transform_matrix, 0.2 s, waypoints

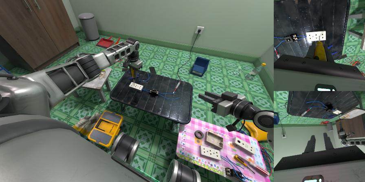R 510 -117 506, 57 68 -46, -77 64 0, 28. L 584 294 411, 1 0 -100, 26 97 0, 27. Base. Head 26 51. Camera 108 34 890, 57 28 -77, 45 -90 0
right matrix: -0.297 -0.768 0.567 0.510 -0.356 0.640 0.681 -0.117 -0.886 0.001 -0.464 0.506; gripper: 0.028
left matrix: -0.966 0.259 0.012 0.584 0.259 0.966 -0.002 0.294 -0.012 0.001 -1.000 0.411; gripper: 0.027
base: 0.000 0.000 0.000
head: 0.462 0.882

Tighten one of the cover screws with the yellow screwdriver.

right matrix: -0.298 -0.768 0.567 0.510 -0.356 0.640 0.680 -0.117 -0.886 0.001 -0.465 0.506
left matrix: -0.725 0.689 -0.002 0.582 0.689 0.725 -0.006 0.296 -0.002 -0.005 -1.000 0.406; gripper: 0.000
head: 0.459 0.882
